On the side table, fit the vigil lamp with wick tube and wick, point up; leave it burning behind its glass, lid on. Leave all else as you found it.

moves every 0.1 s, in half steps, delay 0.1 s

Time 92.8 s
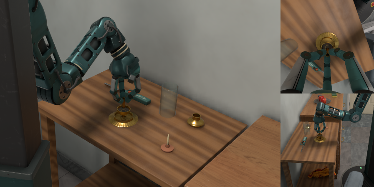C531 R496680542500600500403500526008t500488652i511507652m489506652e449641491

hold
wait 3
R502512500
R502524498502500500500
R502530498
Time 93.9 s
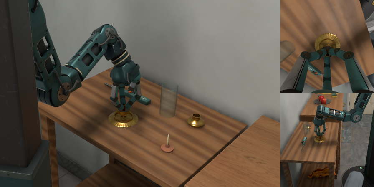C531 R497686541500600500403500526008t500488652i511507652m489506652e448642489

hold
R500500500t500505498i494496497m506496497
Rt500501500i499500500m501500500
Rt500499500i501500500m499500500
Rt500499500i501501500m499501500
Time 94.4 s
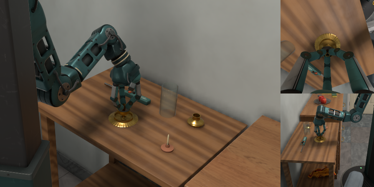C531 R497686541500600501403500526011t500487653i513507652m488507653e448642489

Rt500498499i502501499m499501499
Rt500497499i502501499m498501499
Rt500493500i505503500m495503500
hold
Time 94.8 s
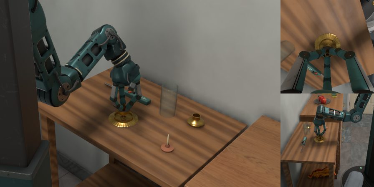C531 R497686541500600501403500526015t500484652i514508651m486508652e448642489

hold
Rm498501500
R500492500
R500476500
